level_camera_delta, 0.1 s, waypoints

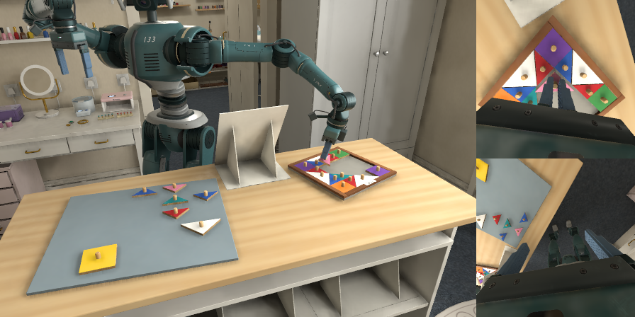R -518 208 1068, 0 100 0, -86 0 51, 110. L 297 542 1098, -20 97 10, 44 0 90, 11. Base. Camera 613, -2 45 89, 100 4 0

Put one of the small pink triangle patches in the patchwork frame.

R500501500 L499520500499499500489 B500500500
